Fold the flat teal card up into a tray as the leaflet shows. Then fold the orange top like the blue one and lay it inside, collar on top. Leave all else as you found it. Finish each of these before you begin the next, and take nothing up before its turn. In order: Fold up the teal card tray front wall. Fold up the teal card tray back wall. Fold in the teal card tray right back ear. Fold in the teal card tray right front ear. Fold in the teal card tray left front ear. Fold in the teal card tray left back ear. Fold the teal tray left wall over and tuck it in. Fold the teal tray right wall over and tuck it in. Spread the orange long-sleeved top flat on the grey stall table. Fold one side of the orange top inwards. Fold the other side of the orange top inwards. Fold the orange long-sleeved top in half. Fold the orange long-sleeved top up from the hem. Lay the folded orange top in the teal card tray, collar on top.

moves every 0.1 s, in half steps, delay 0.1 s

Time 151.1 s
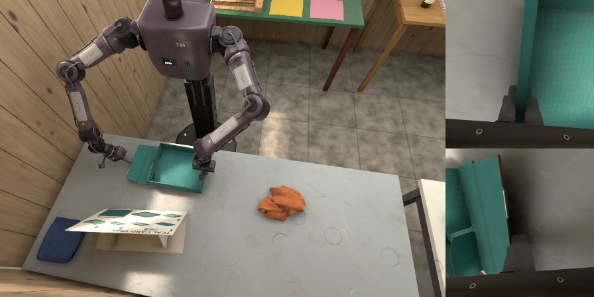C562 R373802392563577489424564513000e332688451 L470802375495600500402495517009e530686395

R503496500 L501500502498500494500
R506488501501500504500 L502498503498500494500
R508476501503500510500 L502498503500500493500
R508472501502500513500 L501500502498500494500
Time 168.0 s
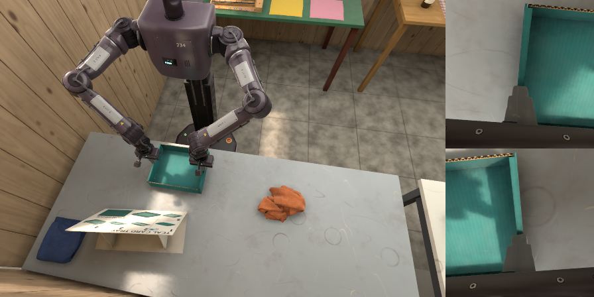C562 R404788386500600501402500517000e354677423 L470788375501600500402501517000e530679394

R500510503 L500510503
R500510503 L500510503
R500514503 L501514502e490502497
R500518503e511504492 L501518502
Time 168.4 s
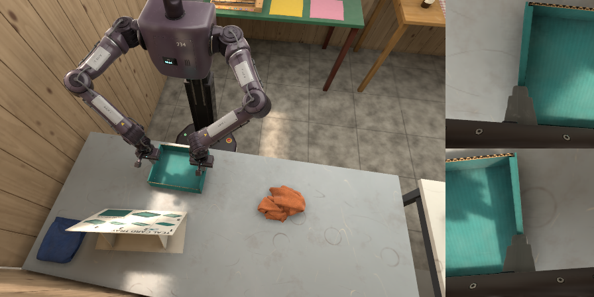C562 R404789386500600500402500517000e355678422 L470789375500600499401501517000e530680394

Re510502493
hold
hold
R498486504 L501488502
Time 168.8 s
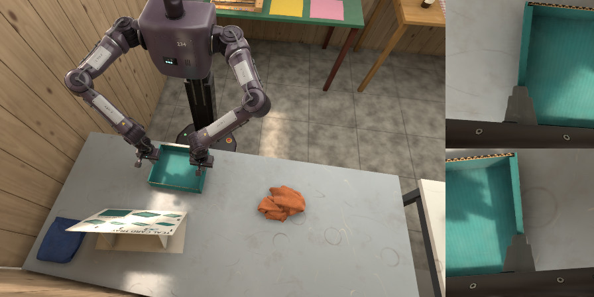C562 R404789386500600500402500517000e355677422 L470789375500600500401500517000e529679394

R498454504500500500510 L503456500500500500510
R500434500496500501506 L503432500496502498507
R498434504492500503510 L506426505490504493513
R495440503487500506500 L510424503486504488500
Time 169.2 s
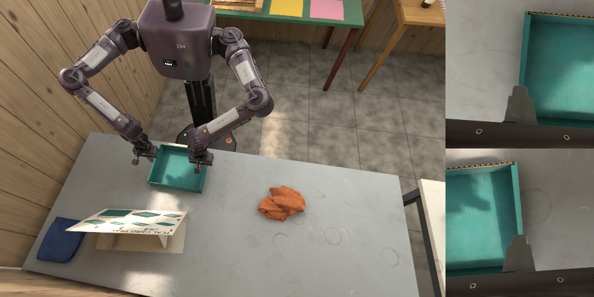C562 R404779385499600498402500517000e352673423 L471779374502600498402502518000e532675394

R489442495483500510511 L515426494483506483516
R481444487481498511500 L521426488480506482500e475434493
R473444482480498509524 L528422488479506481511e470412496
R464442481480498509500 L537420486478508479500e473408504
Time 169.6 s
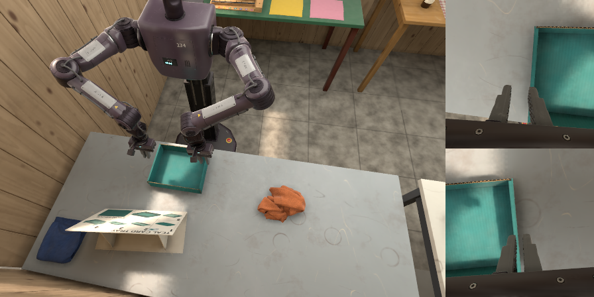C562 R400766383493599485402495517016e349665426 L475762372514598483404517521030e531664393

R458440478478500511512 L542420487478508479510e476410512
R451440476476500512500 L550420484478506479500e479410519
R443442472478498511508 L556422482478506479510e486416525
R434444466478498511500 L561424479478508479500e490422531
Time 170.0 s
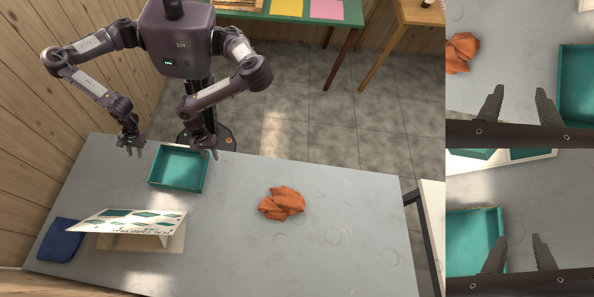C562 R390753378485594468402490517042e343658432 L485744369527590466409536522051e526643396

R429446462476498512509 L564428477481508479509e498432536
R423450461476498512500 L567432477482506481500e514450534
R417454459478500511507 L570436477480506482509e519458533
R413458456478500511500 L573442478480506482500e520464532
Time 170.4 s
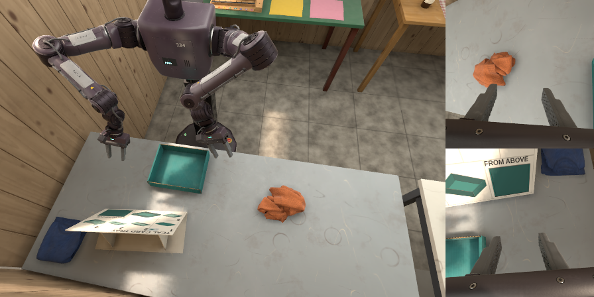C562 R373742369478585452403485518059e335654442 L499729363537579451417552520070e528628404

R412462455478498511508 L573444478482506481508
R407468455481498511500 L573446478483504483500
R407472455480498509507 L567454480485504486500
R406476454480500509500 L542472487490504493500
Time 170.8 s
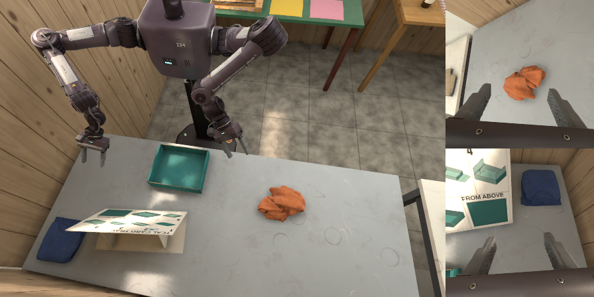C562 R353734358473575440404481520074e328655454 L515717358545566439425565515080e535621412

R407480455481500508505e490508527
R406486454481498508500e492514523 L501498502499500498500
R410488456483498507500e493524517
R444494476489500505500
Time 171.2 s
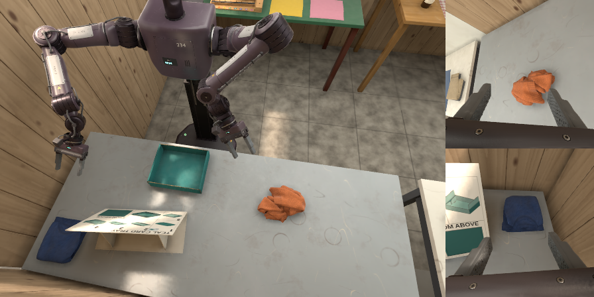C562 R331731347468564430405477522079e325659462 L519714357545563437427567514080e539621415

R485496493 L502500503
hold
hold
hold
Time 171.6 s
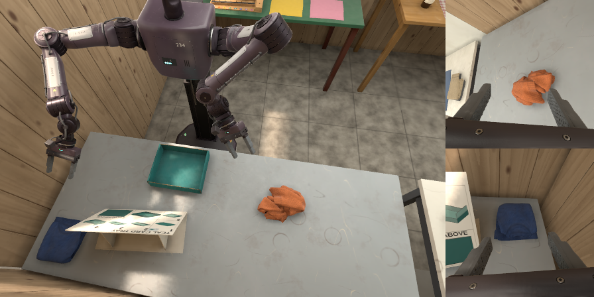C562 R327730345467561428406477523079e324661464 L518714357545563437427567514080e538621414

hold
hold
R504500502
hold
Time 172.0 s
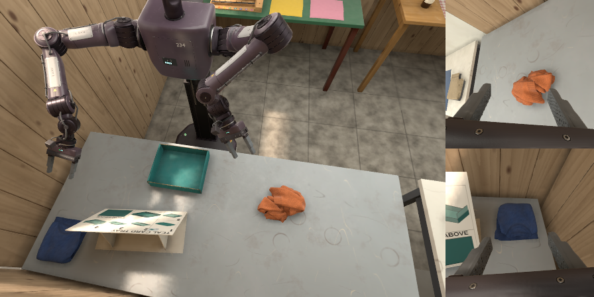C562 R327730345467561428406477523079e324661464 L518714357545563437427567514080e538621414

hold
hold
B500501500
B500506500
B500513500
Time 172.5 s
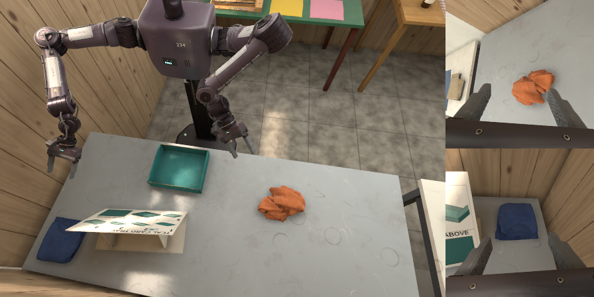C562 R327730345467561428405477523079e324661463 L519714357545563437427567514080e539621414

B500519500
B500525500
B500532500
B500538499
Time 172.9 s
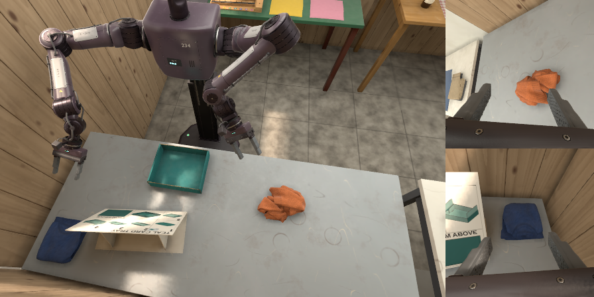C562 R335730344468561428405477523079e332661462 L526714355545563437427567514080e547621413

B500542499
B500547500
B500551500
B500555499
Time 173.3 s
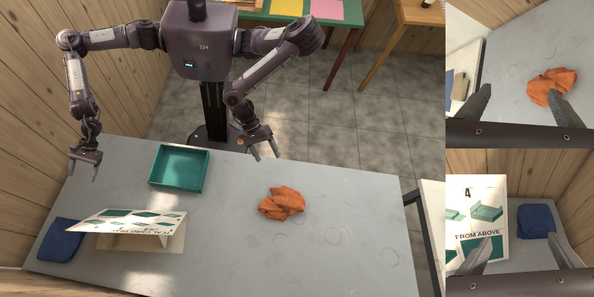C562 R353730341467561428405477523079e351661459 L544714352545563437427567514080e565621410

B500559499
B500563500
B500564500
B500566499
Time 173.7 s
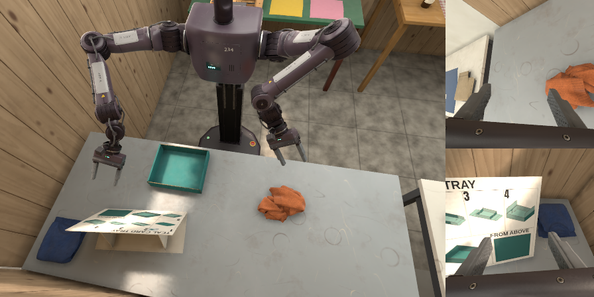C562 R378730336467561428406477523079e376661455 L570714347545563437427567515080e590621405

B500567499
B500567499
B500567500
B500567500
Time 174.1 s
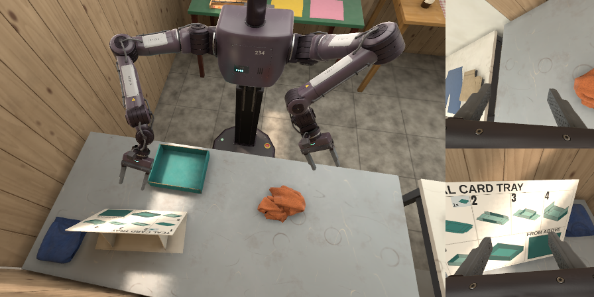C562 R408730331467561428406477523079e406661450 L599714342545563436427567515080e619621399

B500565499
B500562499
B500560500
B500558500
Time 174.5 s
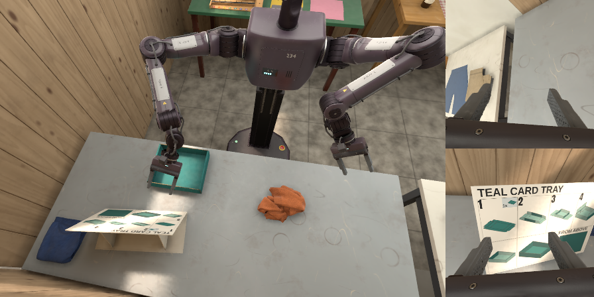C562 R436730326467561428406476524079e434661445 L628715336545563436427567515080e648621394

B501553499
B501549499
B500544499
B499539500
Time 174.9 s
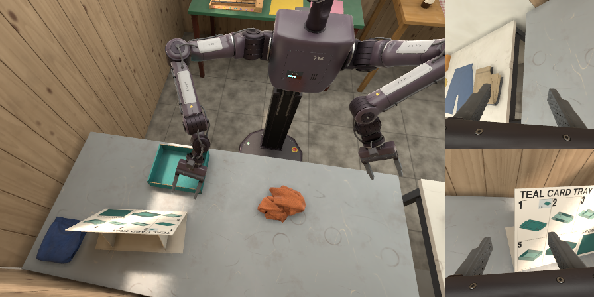C562 R460730322467561428406476524079e458661440 L652715332545563436427567515080e672621389

B500534500
B500528500
B500521500
B500515500
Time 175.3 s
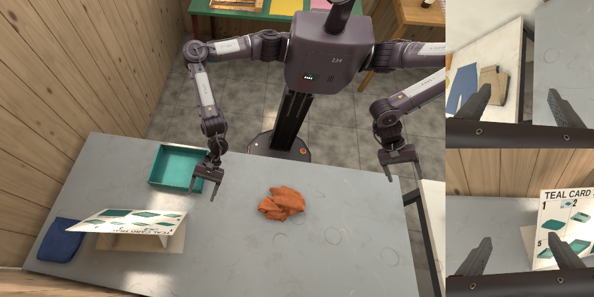C562 R475730319467561428406476524079e473661438 L667714329545563436427567515080e687621386

B500509499
hold
hold
hold
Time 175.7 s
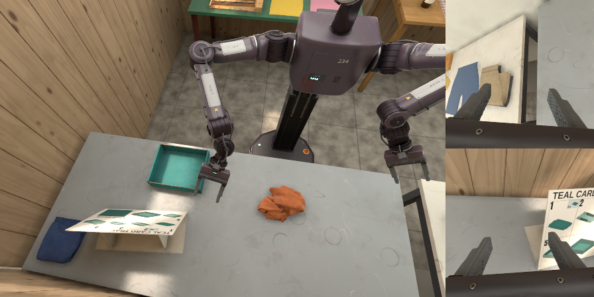C562 R480730318466561428406476524079e478661437 L671715328544563436427567515080e691621386

hold
hold
hold
R531504510506500491500 L480510502505498511500
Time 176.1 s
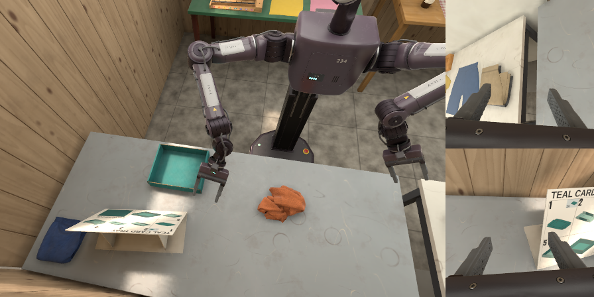C562 R479730319467561428406477524079e477661437 L670714328545563436427567515080e691621386

R560510519512500482500 L455522505509496520500
R571514524515498480500 L443526506510496525500
R572514522515498477500 L442526504511498526500
R578514523515500477500 L440526506511496526500
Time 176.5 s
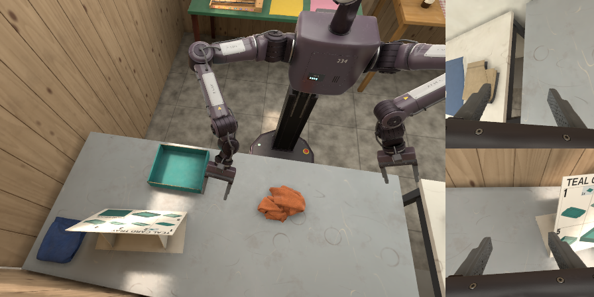C562 R489732322474569433404485522079e478660435 L662718329538571441419557517080e691622384

R582514525517500476500 L439526507512496528500
R587516526518498473500e512488469 L433528506514496530500
R588516528518498473500e512490469 L430528505512496531500
R587514526519498474500 L429528506513496532500e511540477
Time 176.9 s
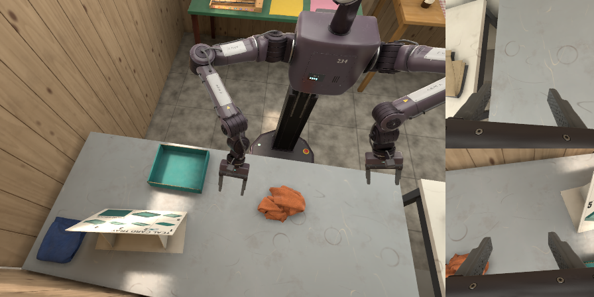C562 R507736327490581442402502521079e480659431 L647725329523583450409537519080e691626381

R588516528520498473500 L429528506515496531500e518556473
R587514526518498473500 L429530506515496531500e511558475
R583514527516498474500 L427530505513496532500e505546479
R577512526517498476500 L429526506513496532500e501534484
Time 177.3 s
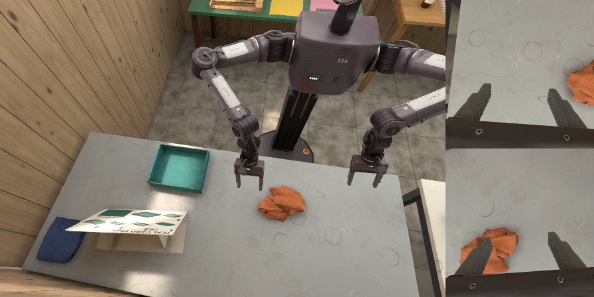C562 R526740332508589454404519521079e482659425 L631731330504591460402512518080e693636376

R575510526515498477500 L429524506513496532500
R571510524514500478500 L431524507514496530500
R564508521513500481500 L434524507512496528500
R541504513508498487500 L436522506512496528500
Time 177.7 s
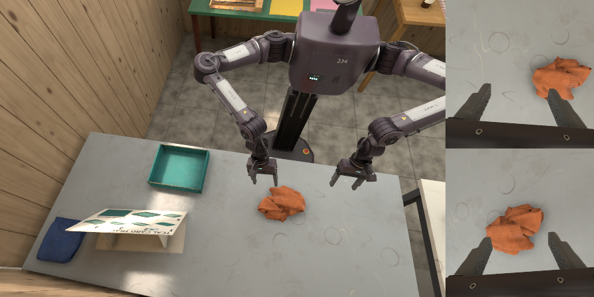C562 R543743338524591465409533524079e484660421 L615737331483594469402487514080e693644372

L440520506511496526500
L443518506510496525500
L447516505509498523500e490524490
L468508503506498515500e493514493
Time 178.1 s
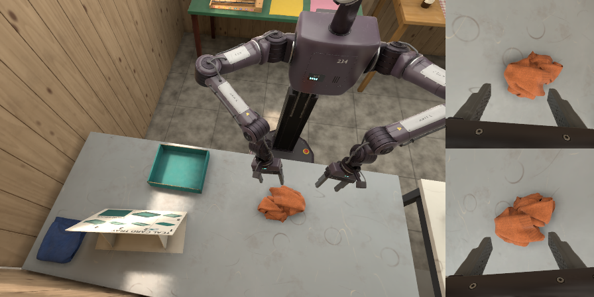C562 R548744339529590469410537524079e485661420 L601742332466591477406467509080e691651369

hold
hold
hold
hold
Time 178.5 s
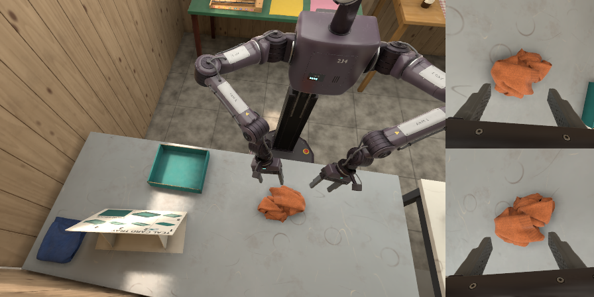C562 R548743339529590469410538524079e485661420 L597744332460589479408460507080e691653369

hold
R500498503
hold
hold
hold
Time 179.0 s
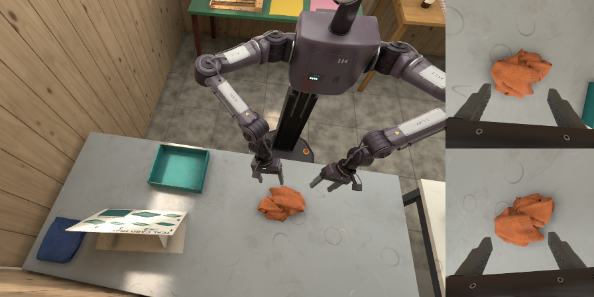C562 R547743339529590469410537524079e485661420 L597744332460589479408460507080e691653369

R499518496501496492494
R500538490503494483485
R501548487503492480500
R502548489503490480482
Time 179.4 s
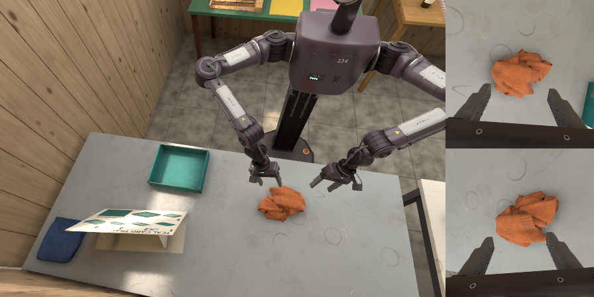C562 R547749337538588471413544522067e484664419 L597744332460589479409460507080e691653369

R503550490502490479500
R506552491503490476491 L502500503
R504552492503490476500
R503552493503490476490
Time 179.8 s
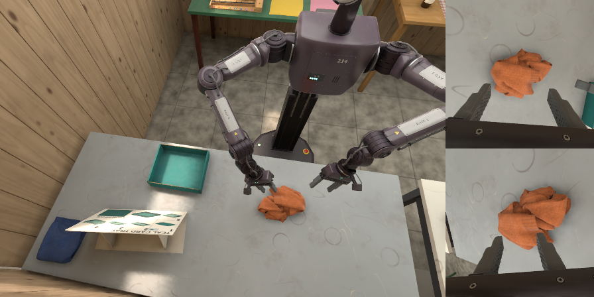C562 R548761335554581478420558517047e486671417 L597744332460589479408460507080e691653369

R505554497503488476500
R506554498504488478495
R507552500503492480500
R511548502502494486500
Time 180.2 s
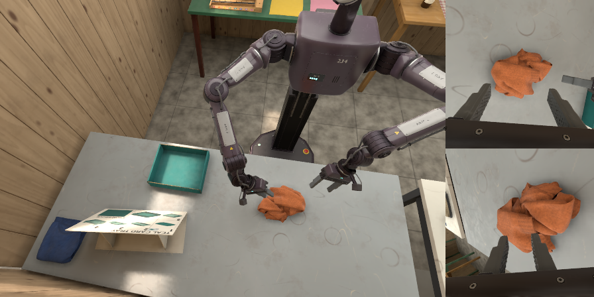C562 R549773333570570485431571512032e491680411 L597744332460589479408460507080e691653369

R520546501
R529544496499500498500
R537544496
R537538496
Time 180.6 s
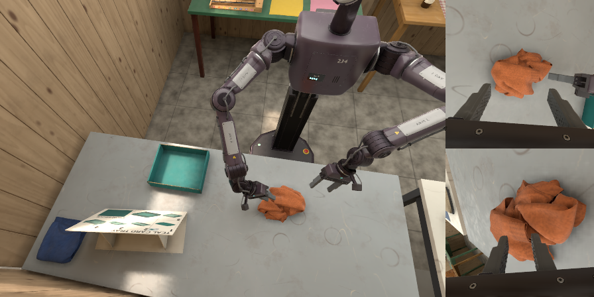C562 R553784333573567487434575511032e498689407 L597744332460589479408460507080e691653369

R523522498
hold
hold
R500496503
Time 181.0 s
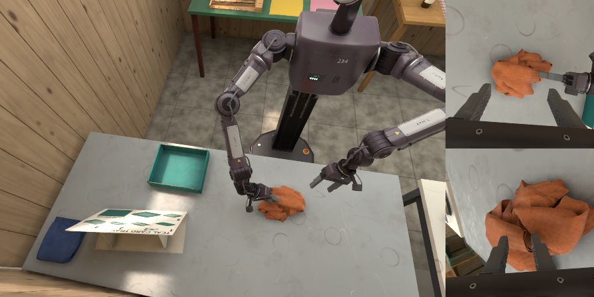C562 R557789332573567487434574511032e502693405 L597744332460589479409460507080e691653369

hold
hold
R510500500
R519502499
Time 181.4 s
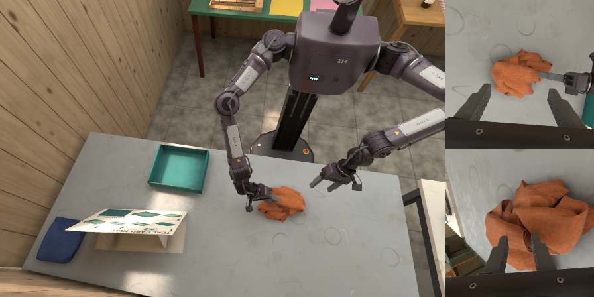C562 R557788332573567487434574511032e502693405 L597744332460589479408460507080e691653369

R522502499
R522502499
R522502499
R519502499500500500490
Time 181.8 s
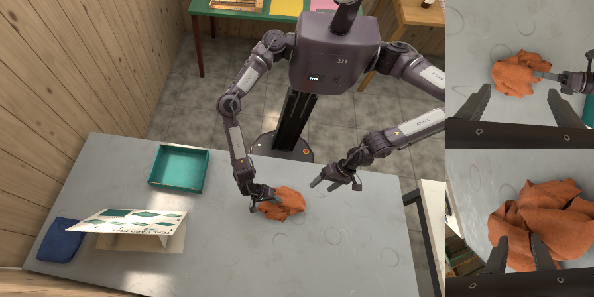C562 R562789331573567487434574511032e503694404 L597744332460589479408460507080e691653369

R510502500
R504502502500500500478
R501500504
R499500506500500500469
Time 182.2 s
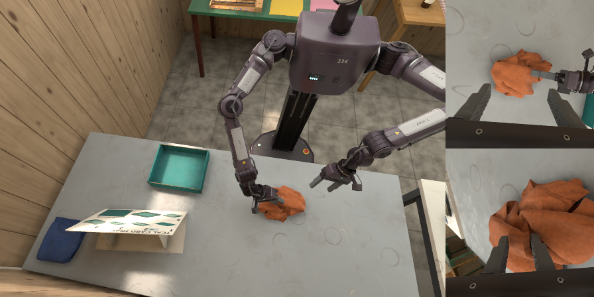C562 R564790331573567487434574511024e505694403 L597744332460589479409460507080e691653369

hold
R500500503
hold
hold
hold
